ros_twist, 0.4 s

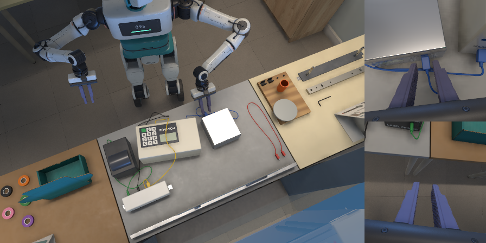R 409 -332 210, 42 -11 -90, 13 -97 18, 24. L 505 295 77, 44 10 -89, 24 -97 1, 30. Base. Camera 1049 100 1458, -34 3 -94, 14 99 -1

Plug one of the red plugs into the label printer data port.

right_twist: {linear: {x: 0.000, y: 0.000, z: 0.000}, angular: {x: 0.00, y: 0.00, z: 0.00}}
right_gripper: {position: 0.024}
left_twist: {linear: {x: -0.007, y: 0.039, z: 0.181}, angular: {x: -0.39, y: -0.31, z: 0.72}}
left_gripper: {position: 0.030}
cmd_vel: {linear: {x: 0.000, y: 0.000}, angular: {z: 0.000}}
